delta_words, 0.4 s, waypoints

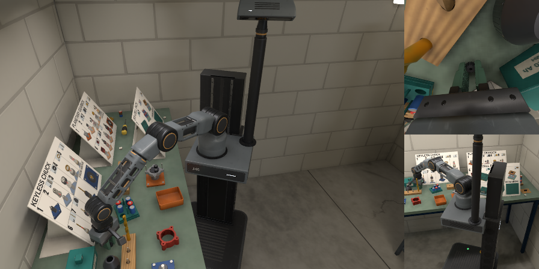R -350 903 638, 0 100 0, -43 0 -90, 16. Base. Camera 915, 1 54 84, 100 -1 0

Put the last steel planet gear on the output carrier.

R right 7 up 71 away 8 tipnear 1 tipright 2 close 16 B500500500
